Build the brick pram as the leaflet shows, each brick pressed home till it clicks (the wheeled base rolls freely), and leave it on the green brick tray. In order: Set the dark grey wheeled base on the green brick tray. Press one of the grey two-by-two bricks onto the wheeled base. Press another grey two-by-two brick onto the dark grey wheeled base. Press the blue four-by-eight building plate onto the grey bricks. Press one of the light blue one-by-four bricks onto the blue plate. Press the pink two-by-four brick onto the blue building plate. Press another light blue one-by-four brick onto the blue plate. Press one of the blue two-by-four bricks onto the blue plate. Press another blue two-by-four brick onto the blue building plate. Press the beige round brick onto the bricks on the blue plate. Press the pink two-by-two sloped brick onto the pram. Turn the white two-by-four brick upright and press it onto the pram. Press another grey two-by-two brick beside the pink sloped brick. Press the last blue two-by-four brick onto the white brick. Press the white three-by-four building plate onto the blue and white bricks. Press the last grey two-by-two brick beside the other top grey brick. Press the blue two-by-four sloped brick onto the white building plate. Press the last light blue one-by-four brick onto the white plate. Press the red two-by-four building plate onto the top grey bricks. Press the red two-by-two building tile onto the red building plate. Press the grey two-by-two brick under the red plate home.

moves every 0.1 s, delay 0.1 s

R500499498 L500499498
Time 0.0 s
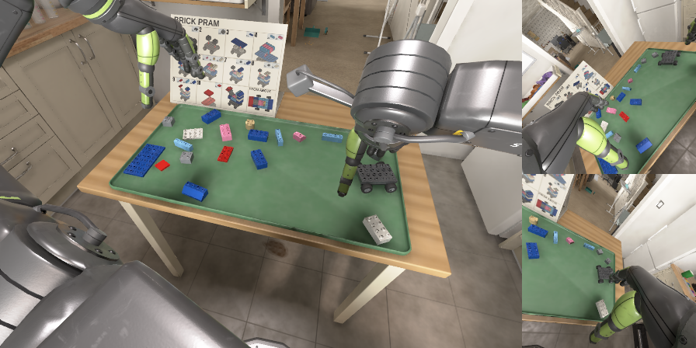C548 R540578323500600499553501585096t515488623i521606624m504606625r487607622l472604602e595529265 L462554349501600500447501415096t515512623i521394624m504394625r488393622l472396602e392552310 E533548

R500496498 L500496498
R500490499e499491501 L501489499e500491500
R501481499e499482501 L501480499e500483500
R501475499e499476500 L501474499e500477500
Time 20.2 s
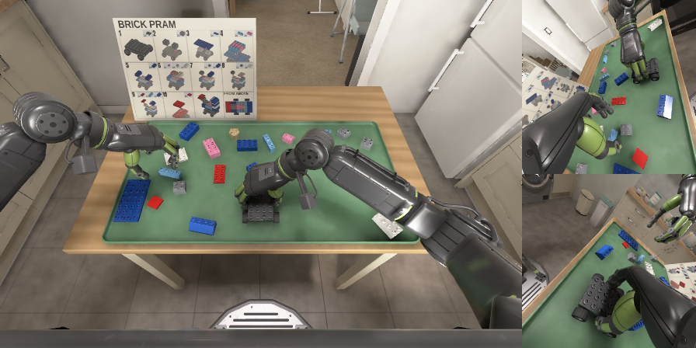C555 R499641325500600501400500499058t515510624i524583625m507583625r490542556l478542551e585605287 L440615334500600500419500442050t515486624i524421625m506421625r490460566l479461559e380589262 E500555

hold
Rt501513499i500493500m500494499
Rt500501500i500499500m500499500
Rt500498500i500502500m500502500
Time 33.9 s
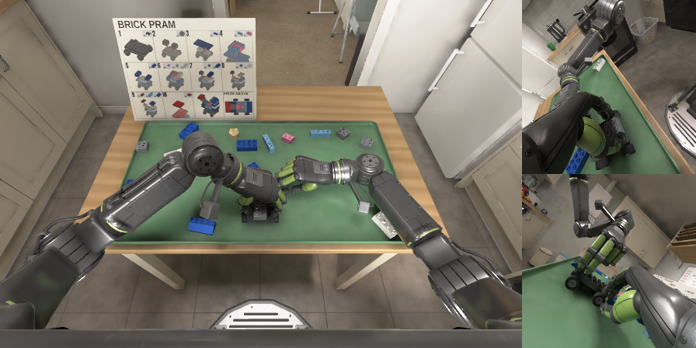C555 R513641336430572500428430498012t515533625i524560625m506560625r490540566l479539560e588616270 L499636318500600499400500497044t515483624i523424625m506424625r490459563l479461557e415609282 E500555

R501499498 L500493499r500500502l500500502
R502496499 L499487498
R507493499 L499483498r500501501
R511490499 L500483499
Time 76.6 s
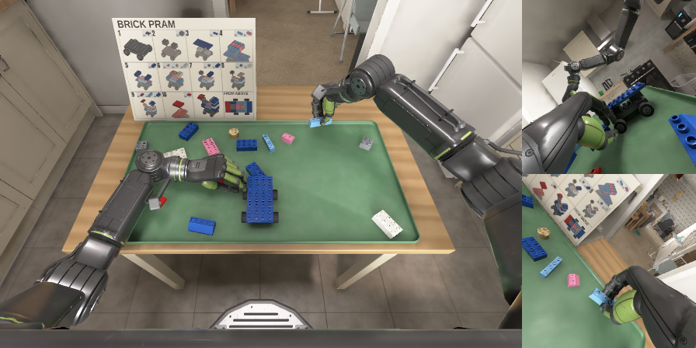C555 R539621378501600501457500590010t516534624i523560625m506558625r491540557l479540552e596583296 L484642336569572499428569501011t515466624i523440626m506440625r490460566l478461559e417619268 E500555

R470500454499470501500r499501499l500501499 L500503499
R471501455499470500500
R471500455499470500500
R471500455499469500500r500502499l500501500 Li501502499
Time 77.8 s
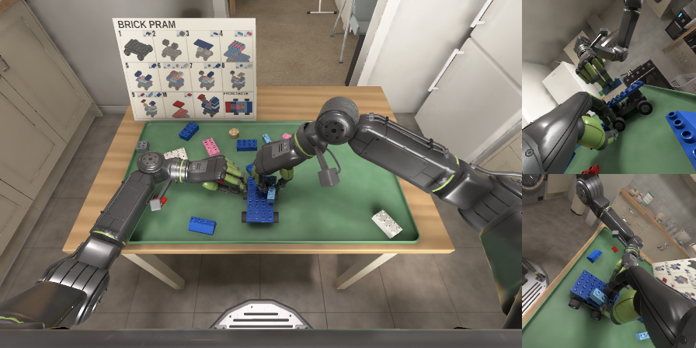C555 R505625325500600500400500501010t515534624i523560625m506558625r490543556l478542551e595589294 L484643336569572499428569501012t515467624i524438625m506440625r490460566l478461559e418619269 E500555

R500506499
Li500504499
R500499499
hold
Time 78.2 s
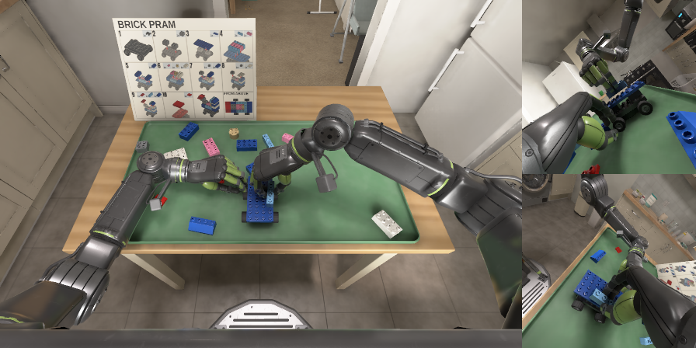C555 R505626325500600500400500501010t515534624i523559625m506558625r490543556l478542551e594590294 L484642336569572499428569501012t515467624i524439626m506440625r490460566l478461559e418619269 E500555

Li499504498
hold
hold
hold
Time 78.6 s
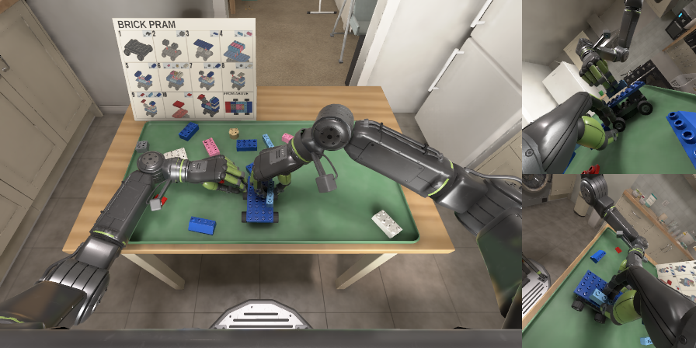C555 R505626325500600500400500501010t515534624i523559625m506558625r490543556l478542551e594590294 L484642336569572499428569501012t515467624i524439625m506440625r490460566l478461559e418619269 E500555

R500500499501496501500 Li499505499
R500501500501492502500
R500502500501494501500 Lm500499501
R500502499 Li500505499
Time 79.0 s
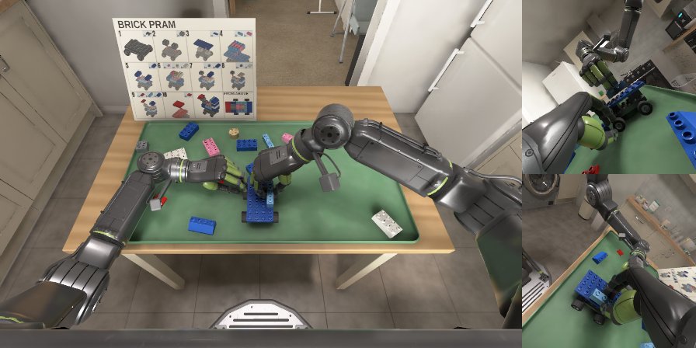C555 R505627325499600501400499493010t515534624i523559625m506558625r490543556l478542551e594591294 L484642336569572499428569501012t515467624i523439625m506440625r490460566l478461559e418619269 E500555

R500502499
R500502499
Li499506498
hold
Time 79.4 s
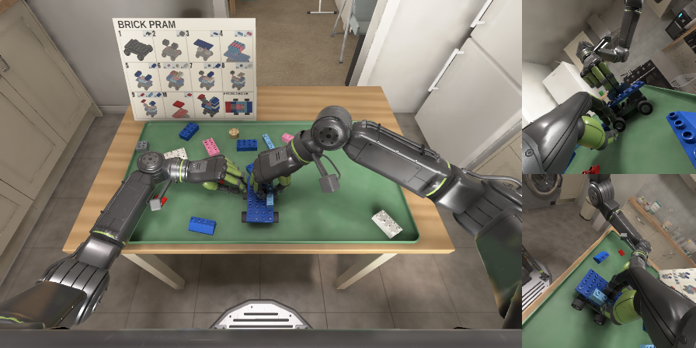C555 R505628325499600501400499493010t515534624i523559625m506558625r490543556l478542551e594591294 L484642336569572499428569501012t515467624i524439626m506440626r490460566l478461559e418619269 E500555

hold
hold
Lm500500499
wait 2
R501500499500499500500
Lm500499501
hold
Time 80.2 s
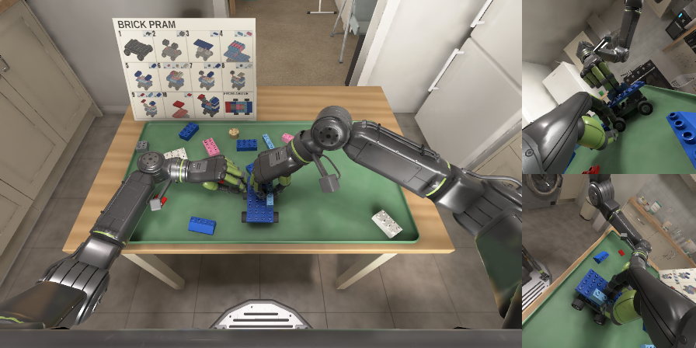C555 R505628325499600501400499493010t515534624i523559625m506558625r490543556l478542551e594591294 L484642336569572499428570501012t515467624i524439625m506440624r490460566l478461559e418619269 E500555

hold
R501501499
R500503499 Li498506498
R500505499
R501507499 Lm500499501
R501507499
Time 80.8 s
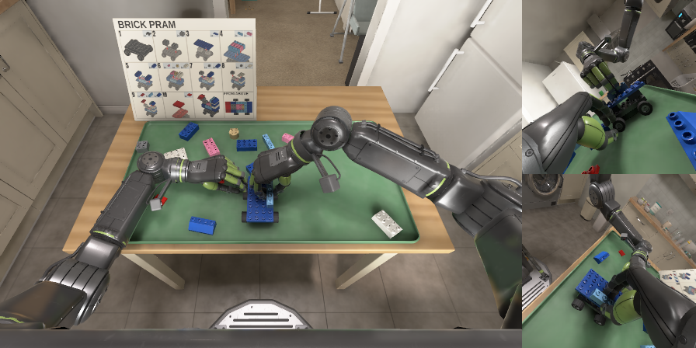C555 R504629325498600501400498493010t515534624i523559625m506558625r490543556l478542551e594591294 L484642337569572499428569501012t515467624i523440625m506440625r490460566l478461559e418619269 E500555

hold
Lm500498500
Li500506498
hold
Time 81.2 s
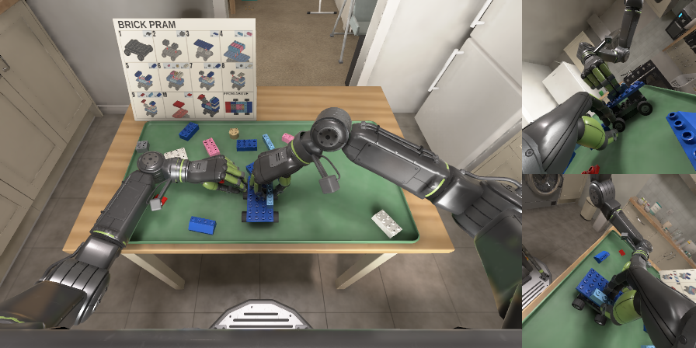C555 R505629325498600501400498492010t515534624i523559625m506558625r490543556l478542551e594591294 L484642337569572499428570501012t515467624i523439625m506440625r490460566l478461559e418619269 E500555

R500507499500500498500
R500509499500500496500
R500509499498500497500 Li499507499
R501509500497500500500
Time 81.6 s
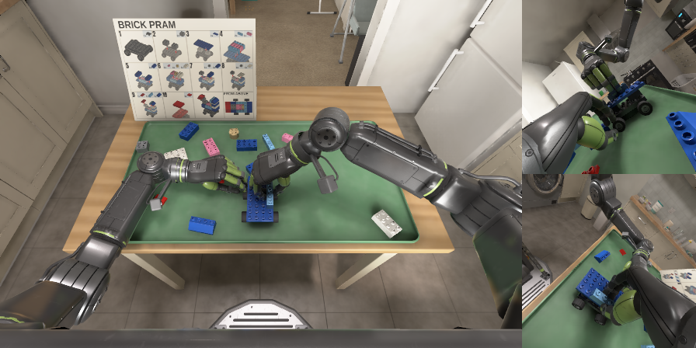C555 R504629325501600501400501493010t514533624i523558625m506557624r490543556l478542551e592591295 L484642337569572499428569501012t515467624i524440625m506440625r490460566l478461559e418619270 E500555

R502509499499500503500t503524491m500489496
R503509499501500505500
R503508498502500504500
R502509497502500501500 Li500506498
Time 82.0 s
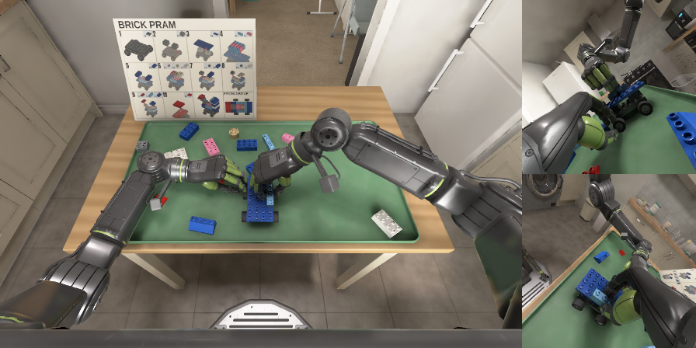C555 R505629326495600501400495493010t515533624i523559625m507558625r490543556l478542551e595592292 L484642337570572499428570501012t515467624i524440626m506440625r490460566l478461559e418619270 E500555

R501509498500500498500
R500508499498500496500 Li499506497
R500504499 Li499505497
R500500499e500496503
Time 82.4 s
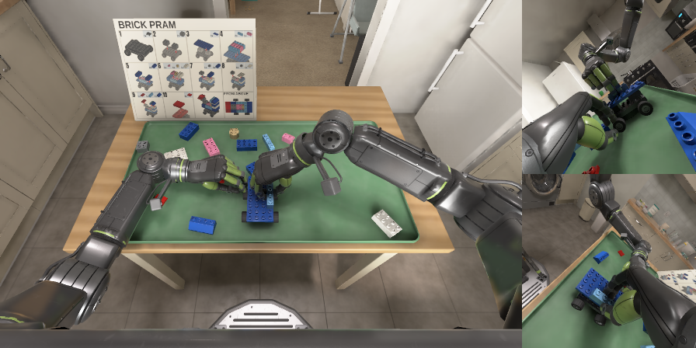C555 R505629325498600502400498493010t515533624i523559625m507558625r490543556l478542551e594592294 L484642337570572499428570501012t515467624i524440625m506440625r490460566l478461559e418619270 E500555

R501499498
Li498506498
hold
hold
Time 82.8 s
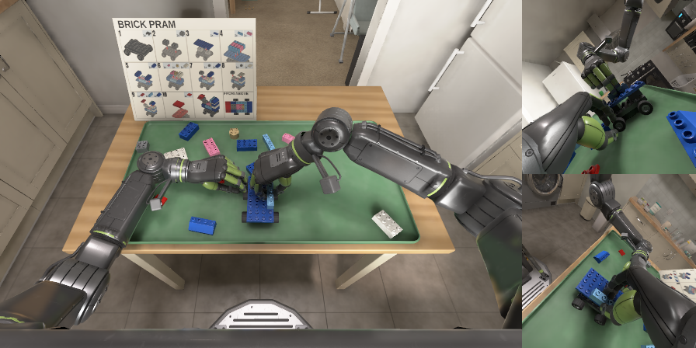C555 R505629325498600501400498493010t515533624i523559625m507558625r490543556l478542551e595591293 L484642336570572499428570501012t515467624i524439625m506439625r490460566l478461559e418619269 E500555

hold
Rt501512496i499495498m499494497 Li499507499
Rt500501500i500499500m500499500 Lm500499501
Rt500498500i500502500m500502500
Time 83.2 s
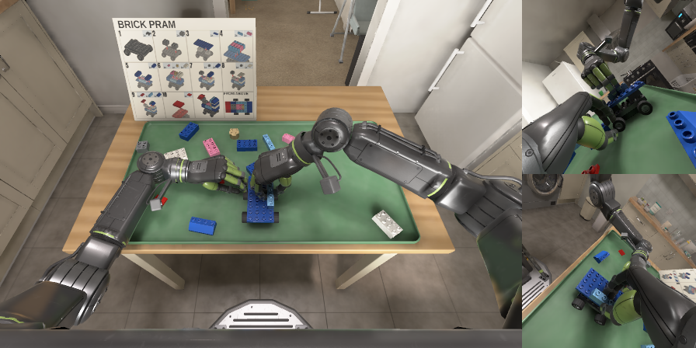C555 R505629325498600501400498493011t515533624i523560625m507558625r490543556l478542551e595591293 L484642336570572499428570501012t515467624i524439626m506439626r490460566l478461559e418619269 E500555

R500500499t500496500i500504500m500504500
Rt500493500i500508500m500510500r500499502l500499501
Rt500493500i500508500m500510500r500497503l500500503
R499499500500500500500t500496500i500505500m500506500r500498506l500499503 Lm501500500
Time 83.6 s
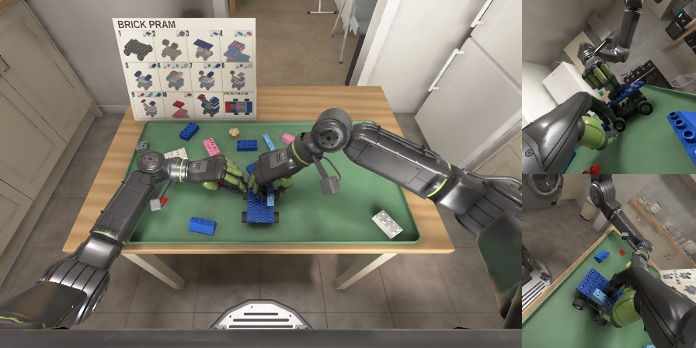C555 R505629325498600501400498493026t515526624i523567625m507567625r490541558l478541552e594591293 L484642336570572499428570501012t515467624i524440626m506439626r490460566l478461559e418619269 E500555

Rt500499500m499501500r500499504l501498506
R500496499r500500503 L499501499
R500491499r500500502l500500503 L499498499i499506498
R500485500r500500502l500500502 L494494499m499501499
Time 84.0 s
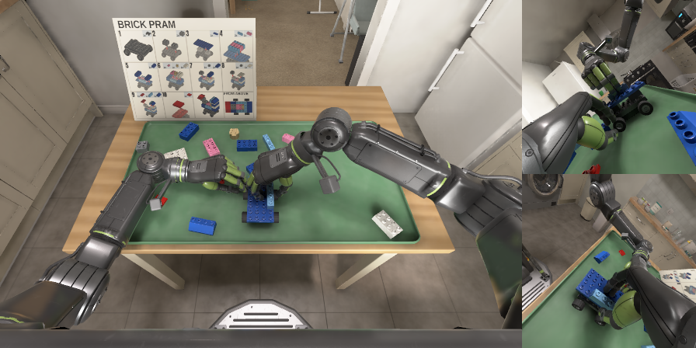C555 R505628325498600501400498493029t515525624i523569625m506568625r490540562l479539558e594590294 L484642336569572499428569501011t515467624i524441625m507439626r490460566l478461559e418619269 E500555

R500482499i501500500r500500502 L487488499i499505498
R500485498r500500502 L482483499i500499500
R500492499r500500502 L482483499i501495501
Rr500500502 L487487499
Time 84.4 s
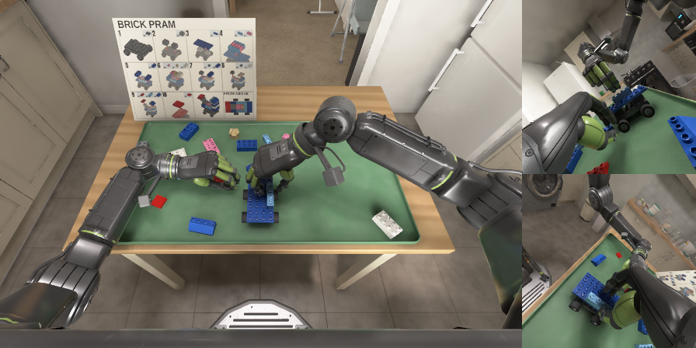C555 R505622325498600501400498493029t515525624i524568625m506568625r490540565l478539559e595588295 L478636336569572499428569501010t515467624i523443624m506440625r490460566l478461559e413617268 E500555

L494494499
Li500498501
hold
hold
hold
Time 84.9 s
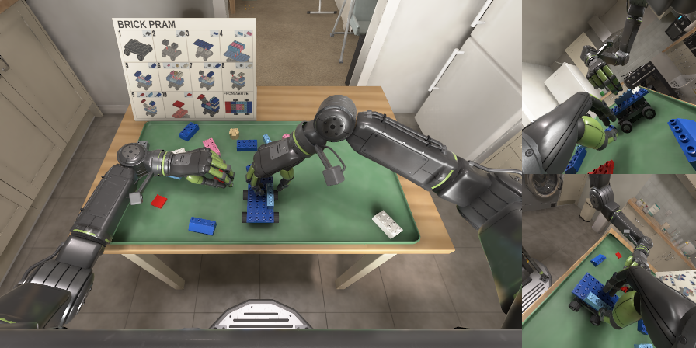C555 R505622325498600501400498493029t515525624i524568625m506568625r490540566l478539559e594588295 L476635336569572499428569501012t515467624i524439626m506440625r490460566l478461559e412616268 E500555

hold
L501499499
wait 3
R501491499500500501500t500504500i500495500m500495500 L500492499501500501500t500512500i500489500m500488500
R504484497500500503500 L499485502501500503500t500524500i500478500m500477500
R518486490499501512500t500504500m500495500 L496484513500498511500t500532500i500469500m500469501
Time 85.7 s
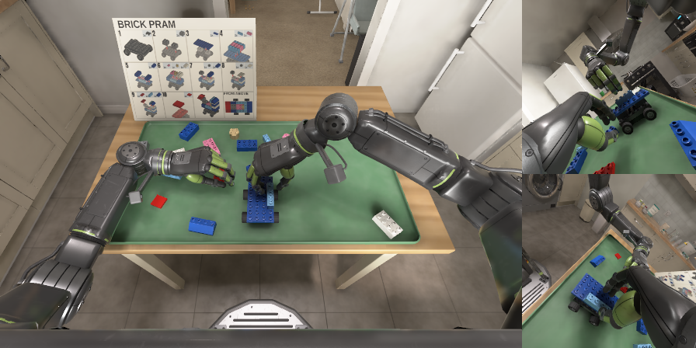C555 R505619324496600501400496493022t515528624i524565625m506565626r490540566l478539559e596587295 L476632337568574499426568501033t515477625i524429626m506429625r490460566l478461559e411616268 E500555

R532496484498502522500t500504500i500495500m500496500 L494488523499494520500m500477500
R534511484498502530500m500497500 L493492528498487526500
R526525488499503534500t500503500 L493495528498481527500
R515535494499503533500t500503499i499498499m500497499 L493497525496475523500
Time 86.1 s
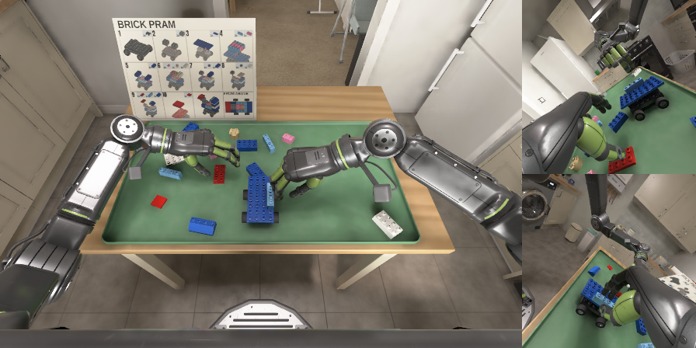C555 R515622319457590499410457496014t515531624i524560625m506561625r490540566l478539559e611594272 L471630349538592506409539485079t515500625i524407626m506406625r490460566l478461559e406608276 E500555

R507538499499503529500t501510497i499495498m500494497r500500498l501500499 L492499522495470519500
R502532500500502521500t500502500i499499500m500498500r500500499l501500500 L492499520494467514500
R501522499500501511500t501507498i499497499m500497499r500500498l500500499 L494498519494465511500
R500510498500501504500t501511496i499494498m500495498r500500497l500500497 L495499517494464508500
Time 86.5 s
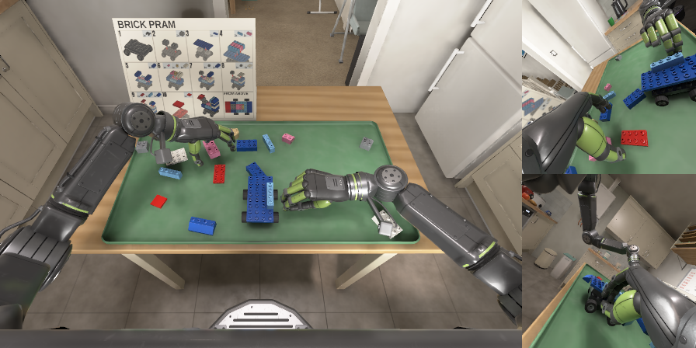C555 R517635319431572500428431499006t516537623i523558624m506557624r490540565l479539559e606607260 L468630358512599508420515441079t515501625i524406626m506406625r490460566l478461559e405605279 E500555

Rt499496502i501503501m500503501r500500501l500500501 L495499516495463506500
Rt499492503i501505502 L494499515496463504500
Rt499491503r500500502l500500502 L495498515496463503500
Rr500500501l500500501 L494499515496463502500
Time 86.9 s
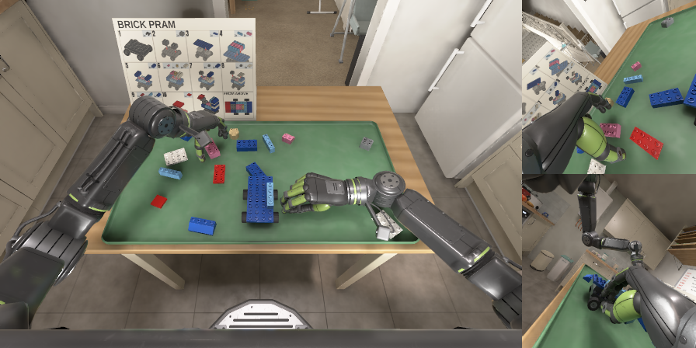C555 R517636319430572500428430500010t515534624i524560625m506560625r490540566l479539559e606608259 L465629365502600505462505408079t515501625i524406626m506406625r490460566l478461559e412607282 E500555

L494500515497462501500
L494500515497462500500
L493500515498463500500
L493501514499466500500
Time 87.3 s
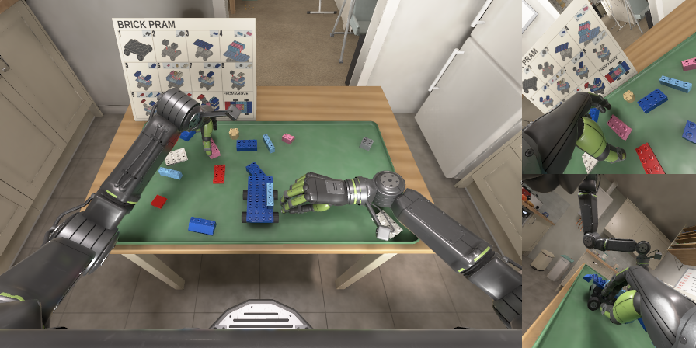C555 R517636318430572500428430500012t515534624i524560625m506560625r490540566l479539560e606608259 L462629372500600501517501401079t515501625i524406626m506406625r490460566l478461559e424608288 E500555

L494503513499470501500
L496506508499480501500
L498508503500489500500
L498506499
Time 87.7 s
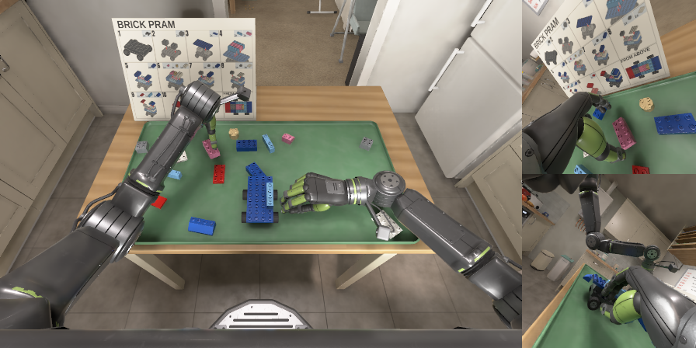C555 R517636318430572500428430500012t515534624i524560625m506560625r490540566l479539560e605608259 L460632376500600501547501412079t515501625i524406626m506406625r490460566l478461559e432607291 E500555

R499499499 L499502498500499500500
hold
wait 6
R498500499 L498499499
hold
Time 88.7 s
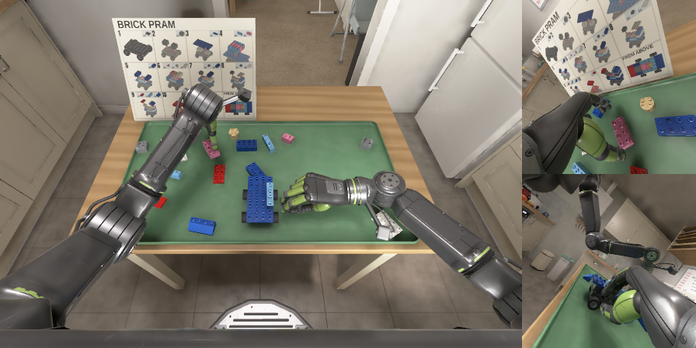C555 R517636319430572500428430500012t515534624i524560625m506560625r490540566l479539560e605608259 L460633376500600501548501412079t515501625i524406626m506406625r490460566l478461559e432607291 E500555

hold
hold
L499506498
L498514498
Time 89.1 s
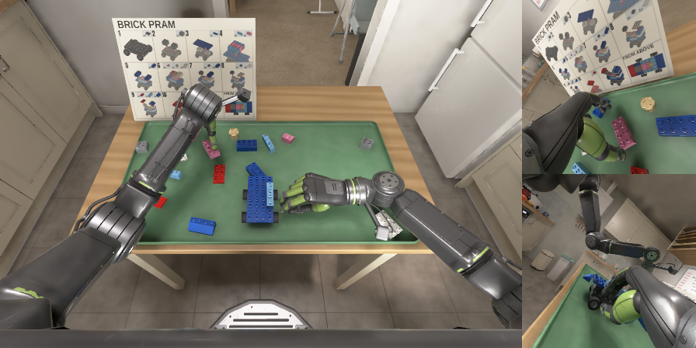C555 R516636319430572500428430500012t515534624i524560625m506560625r490540566l479539560e605608259 L460633376500600501548501412079t515501625i524406626m506406625r490460566l478461559e432608291 E500555

L498520498500499500500
L498522498
L499517498
L499510499
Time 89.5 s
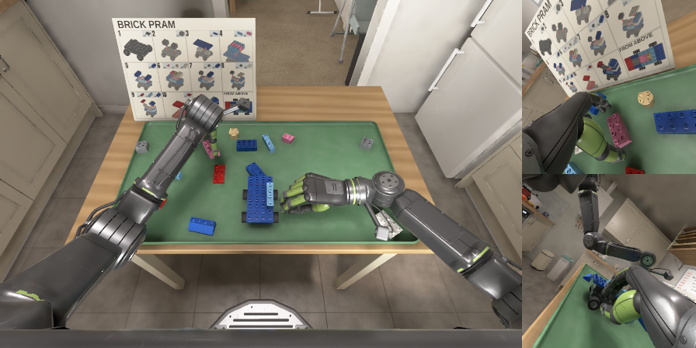C555 R516636319430572500428430500012t515534624i524560625m506560625r490540566l479539560e605608259 L459642375499600500548501412079t515501625i524406626m506406625r490460566l478461559e433610288 E500555

hold
L500500499
hold
hold
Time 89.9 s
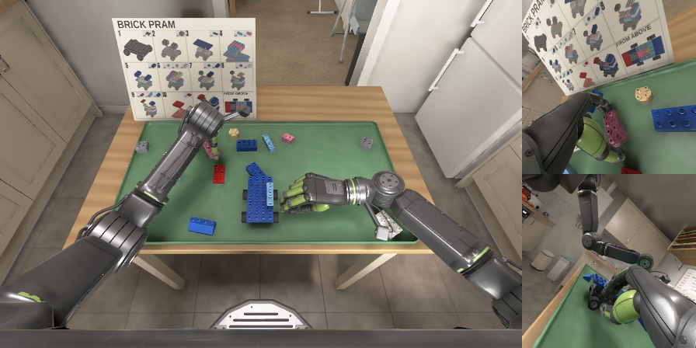C555 R516636319430572500428430500012t515534624i524560625m506560625r490540566l479539560e605608259 L459644375499600501548501412079t515501625i524406626m506406625r490460566l478461559e433610288 E500555

Lt500496500i500504500m500505500
hold
Lt500496500m500505500
Lt500496500i500504500m500505500
Lt500496500m500505500
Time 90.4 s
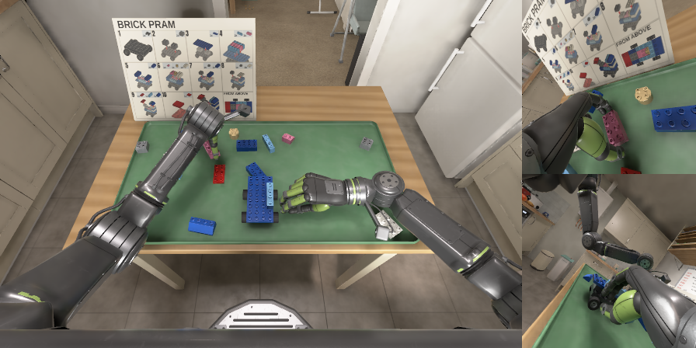C555 R516636319430572500428430500012t515534624i524560625m506560625r490540566l479539560e605608259 L459643375499600501548501412071t515497625i524410626m506411625r490460566l478461559e433610288 E500555

Lt500496500i500503500m500505500
Lt500496500i500504500m500505500
Lt500496500m500505500
Lt499501500i500504500m501500500
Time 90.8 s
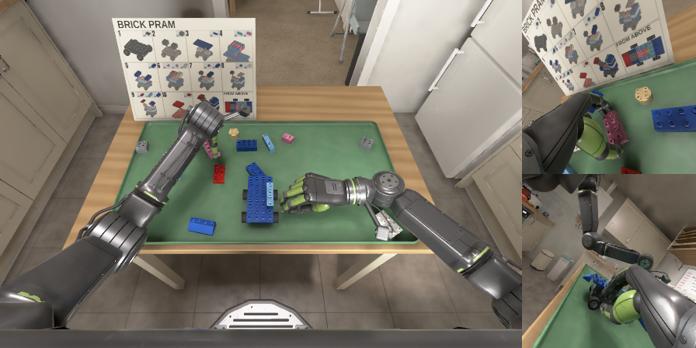C555 R516636319430572500428430500012t515534624i524560625m506560625r490540566l479539560e605608259 L459643375499600501548501412062t516493625i524415626m506417625r490460566l478461559e433610288 E500555

Li500504500m500499500
Li500504500
Lt500498500i500499500m500501500
Lt501485500i500505500m500507499r500500499l501500499
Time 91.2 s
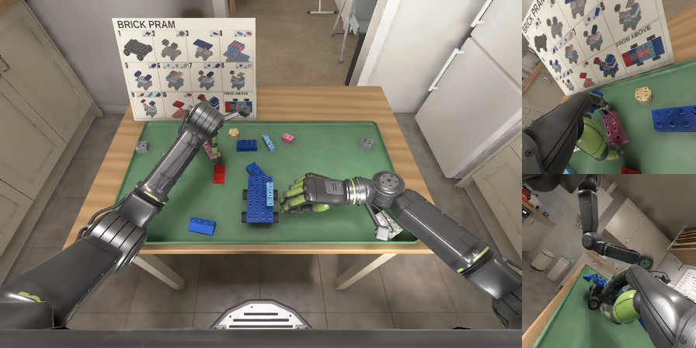C555 R516636319430572500428430500012t515534624i524560625m506560625r490540566l479539560e605608259 L459643375499600501548501412062t515495624i524418626m506416625r490460566l478461559e433610288 E500555

Lt502471497i499511499m500513498r500500497l501500497
L499498499t503464494i499518498m499517496
R497501500 L499491499i498518497r500500497
R494504500 L499482499t502465493i498520497m499519495r500500497l500500498
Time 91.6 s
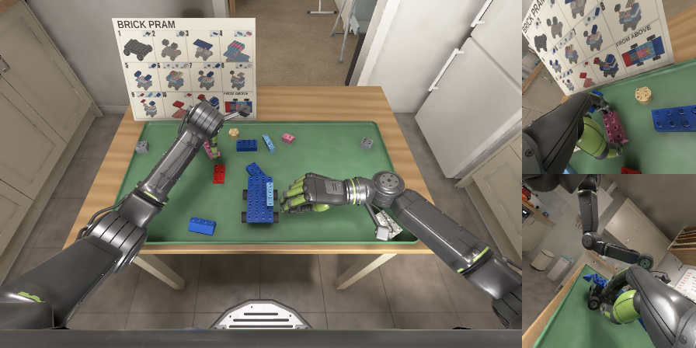C555 R516636319430572500428430500012t515534624i524560625m506560625r490540566l479539560e605608259 L459643375499600500548501412058t515491625i524418626m506418625r490460563l479461557e433610288 E500555

R493505500 L500466499500503500500l500500498
R493505499 L502452497500505500500i499519497r500500497l500499498e493486513
R494505499 L509448487500508500500
R496506499 L517455475500511500500r500499497l500499498
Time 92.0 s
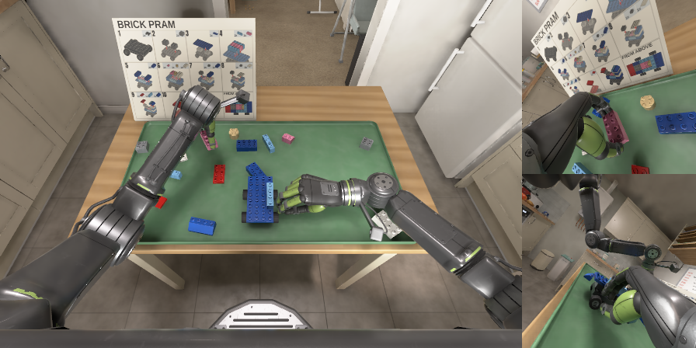C555 R514639319430572500428430500012t515534624i524560625m506560625r490540566l479539560e603610260 L460627374500600501544501410057t515491625i523418626m506418625r490460560l479460554e430606292 E500555

R498505499 L527473461500513500500
R499505499 L535490451499513500500e502511489
R499504499 L540499446499514500500m500518496r500499498l500499498e498509490
R499502499 L540500446499514500500e500508492
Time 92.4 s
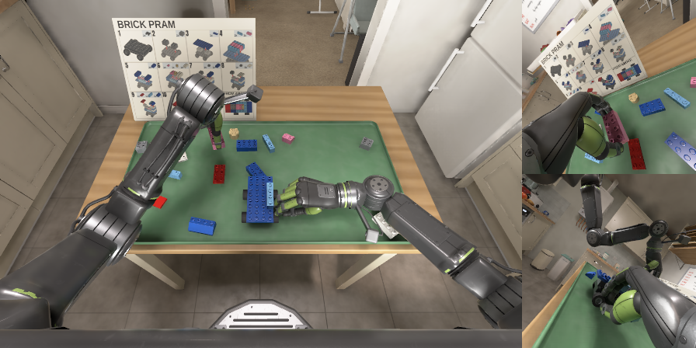C555 R513641319430572500428430500012t515534624i524561626m506560625r490540566l479539560e602611260 L473618357500600501526501404057t515491625i523419626m506418625r490459558l478459553e430609289 E500555

L539501447499513500500e502504496
L540501447499512500500r499498499e505502499
L537502450499510499500e505497504
R499501499i500498500 L532504456499508499500e504494509
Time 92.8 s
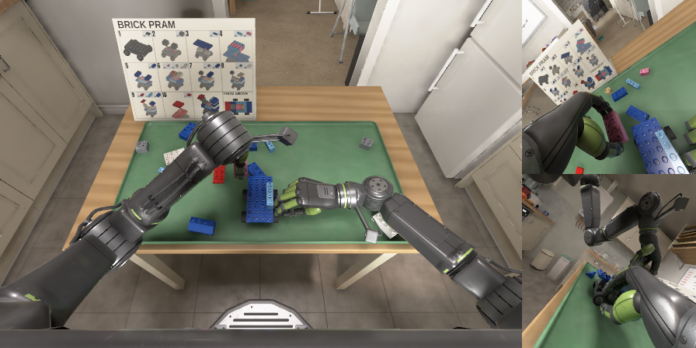C555 R513641319430572500428430500012t515534624i524561626m506560625r490540566l479539560e601611260 L490618335499600501508501400057t515491625i523419626m506418625r490458556l478458551e431610289 E500555

L519509473499505500500e501496505
Ri500498499 L508513488
L501510497
Ri500497499 L500504499500501499500
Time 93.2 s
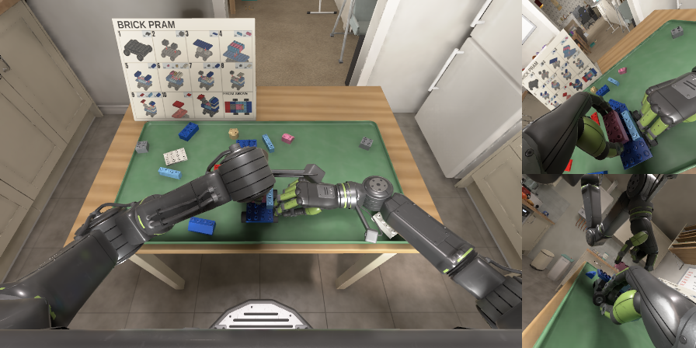C555 R513641319430571500429430500012t515533624i524561626m506560625r490540566l479539560e601611260 L498622326499600501502501400057t515491625i523419626m506418625r490457556l478458551e431610289 E500555

hold
hold
Ri499497499
L499499499
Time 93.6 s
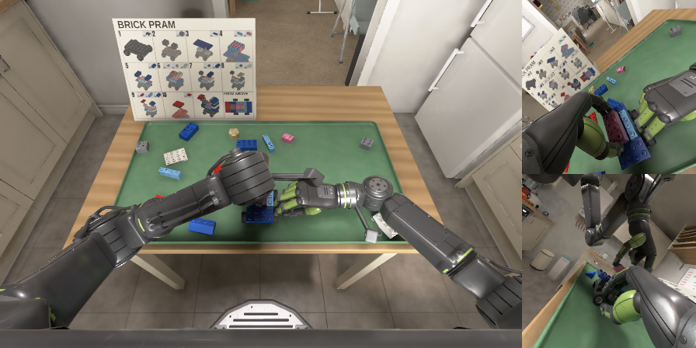C555 R513641319430571500429430500012t515533624i524561625m506560625r490540566l479539560e601611260 L498623326500600501501501400057t515491625i523419626m506418625r490457556l478458551e431610289 E500555

hold
hold
Ri499496500 L499500500t501465493
L499502501499500501500
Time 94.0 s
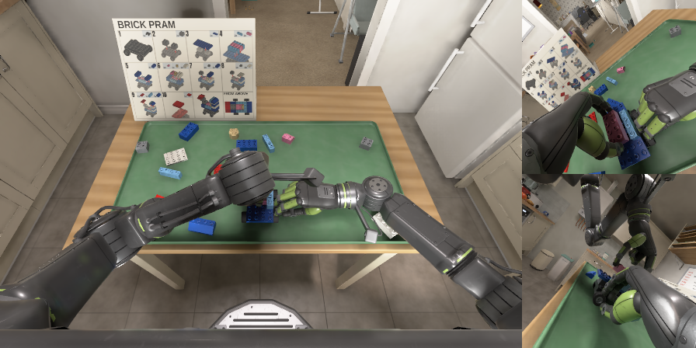C555 R513641319430571500429430500012t515533624i524561625m506560625r490540566l479539560e601611260 L498623326500600501501501400057t515491625i523419626m506418625r490457556l478458551e431610289 E500555

L498507501
L499510500
L499510499
Ri500496499 L500507499
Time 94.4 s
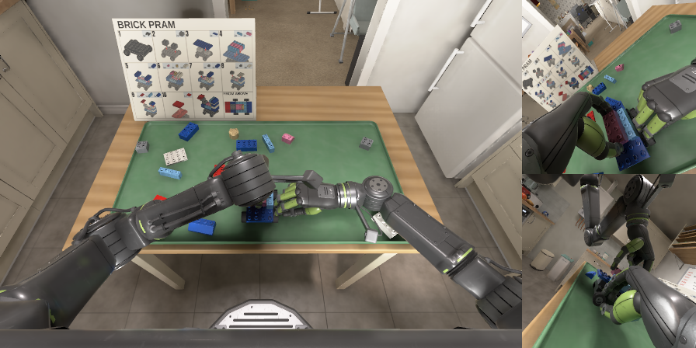C555 R513641319430571500429430500012t515533624i523561626m506560625r490540566l479539560e601611260 L498627326499600500501500400057t515491625i524419626m506418625r490457556l478458551e430611287 E500555

L500504499
Ri500496498 L500503499
hold
Ri499496498
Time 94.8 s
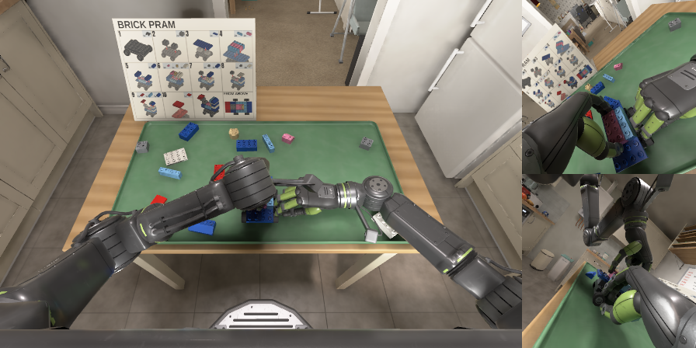C555 R513641319430571500429430500012t515533624i524561625m506560625r490540566l479539560e601611260 L498628326499600500501500400057t515491625i524419626m506418625r490457556l478458551e430611287 E500555

hold
hold
Rm500501500
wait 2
L499501499
Ri499495499 L499504499
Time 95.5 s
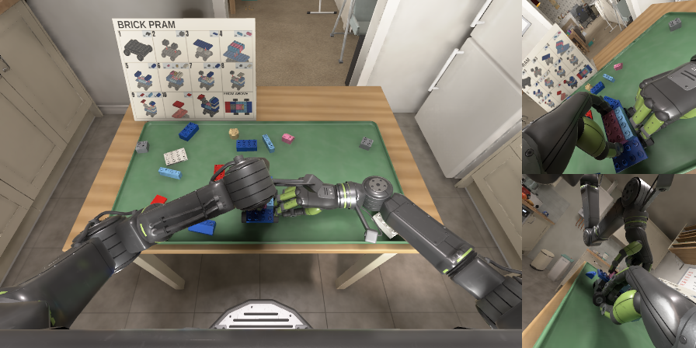C555 R513641319430571500429430500012t515533624i524561625m506560625r490540566l479539560e601611260 L498628326499600500501500400057t515491625i524419626m506418625r490457556l478458551e430611287 E500555

L499507499
Rm501501500 L499510499
hold
L499509498499500500500t503464492i499517497m500517496
